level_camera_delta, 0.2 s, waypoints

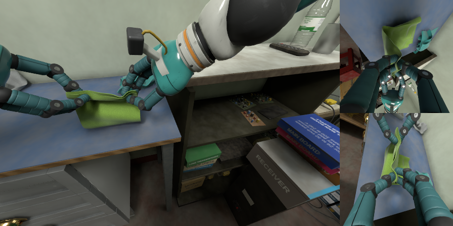R -84 140 229, -75 61 24, -20 -56 81, 0, tips 0 -8 145, 12 4 147, -12 3 147. L -182 130 202, 46 70 54, -20 -51 84, 0, tips 0 9 146, 12 -3 147, -12 -3 147. Base. Head 0 40. Camera 1053, 0 64 77, 100 0 0

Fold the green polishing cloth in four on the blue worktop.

R491499527478503487500t500522487i500483492m500483491 L490500528473498498500t500477487i500519490m500517491 E502497
